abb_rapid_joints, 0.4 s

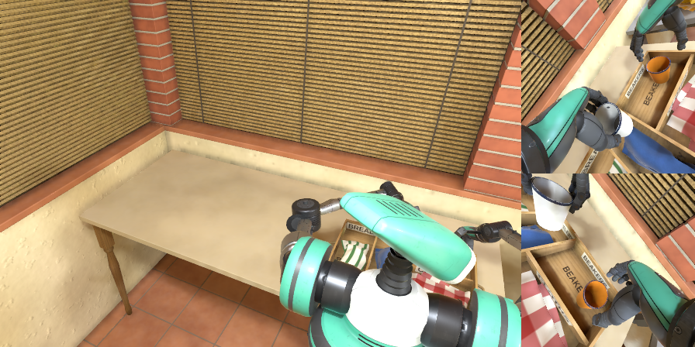R joints 101 46 -110 80 91 -38 11, 633 -211 934, 1 0 -100, 91 42 1, 80, tips 15 -1 125, 22 95 126, 4 94 126, -12 95 121, -27 92 108. L joints 85 22 -80 72 67 -58 22, 633 8 971, -1 -1 -100, -86 50 0, 57, tips 15 -11 124, 21 -83 125, 4 -84 125, -12 -78 121, -28 -79 109. Torso joints 276. Base. Camera -586 18 1915, 75 38 -54, 44 -90 -1
T_ROB_R: MoveAbsJ [101.3,46.3,-110.4,79.9,90.6,-38.0,10.6], vmax, fine, tool0;
T_ROB_R: g_MoveTo 80.5;
T_ROB_R: Set_thumb [15.1,-1.1,124.5];
T_ROB_R: Set_index [21.5,94.8,125.7];
T_ROB_R: Set_middle [3.7,93.9,125.5];
T_ROB_R: Set_ring [-12.4,94.8,121.3];
T_ROB_R: Set_little [-27.1,92.3,108.0];
T_ROB_L: MoveAbsJ [85.2,22.1,-79.7,72.3,66.6,-58.2,22.4], vmax, fine, tool0;
T_ROB_L: g_MoveTo 57.3;
T_ROB_L: Set_thumb [15.1,-11.1,124.5];
T_ROB_L: Set_index [20.8,-82.7,125.2];
T_ROB_L: Set_middle [4.0,-84.1,125.5];
T_ROB_L: Set_ring [-12.3,-77.6,121.5];
T_ROB_L: Set_little [-27.7,-79.3,109.2];
Set_torso [276.1];
Set_base [0.0,0.0,0.0];

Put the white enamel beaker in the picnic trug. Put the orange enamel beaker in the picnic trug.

T_ROB_R: MoveAbsJ [104.9,51.9,-112.1,85.4,91.4,-39.0,9.8], vmax, fine, tool0;
T_ROB_R: g_MoveTo 80.6;
T_ROB_R: Set_thumb [15.2,-1.1,124.5];
T_ROB_R: Set_index [21.5,94.8,125.6];
T_ROB_R: Set_middle [3.8,93.2,125.5];
T_ROB_R: Set_ring [-12.3,95.0,121.3];
T_ROB_R: Set_little [-27.3,95.7,106.7];
T_ROB_L: MoveAbsJ [85.1,16.5,-80.5,68.4,64.0,-58.0,25.1], vmax, fine, tool0;
T_ROB_L: g_MoveTo 42.4;
T_ROB_L: Set_thumb [15.9,-24.6,123.4];
T_ROB_L: Set_index [21.0,-74.8,125.2];
T_ROB_L: Set_middle [3.7,-79.7,124.5];
T_ROB_L: Set_ring [-12.3,-77.4,121.4];
T_ROB_L: Set_little [-27.7,-79.2,109.2];
